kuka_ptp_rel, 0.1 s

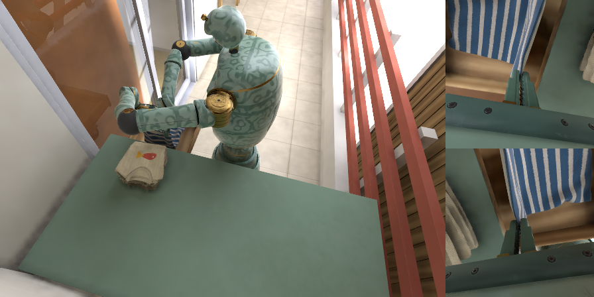R joints 98 -22 -110 80 109 -83 127, 356 183 851, 11 4 -99, 1 -100 -4, 5. L joints 102 33 -114 94 -110 86 34, 491 182 848, -11 3 -99, 0 100 3, 4. Torso joints 287. Base. Camera -74 850 1811, 11 -56 -82, -96 -27 5

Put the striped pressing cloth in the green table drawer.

R: PTP_REL {A1 -0.10, A2 1.82, A3 -0.49, A4 2.66, A5 -1.87, A6 1.29, A7 0.75}
R: GRIP(0.0)
L: PTP_REL {A1 -0.41, A2 -1.72, A3 -0.11, A4 -0.60, A5 -0.57, A6 0.16, A7 1.37}
L: GRIP(0.0)
